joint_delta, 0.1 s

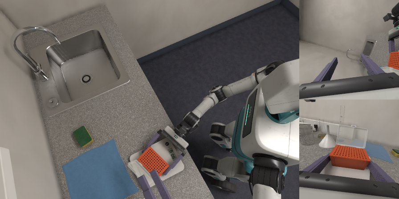R joints 41 -9 -55 92 -152 44 4, 473 298 38, 41 88 -24, 91 -42 0, 128. L joints -36 71 65 108 -32 47 -118, 457 380 285, 73 -68 9, -22 -35 -91, 90. Torso joints 273. Camera 392 410 1003, 20 -38 -90, -94 -33 -7

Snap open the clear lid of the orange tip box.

R487530507561501529509500
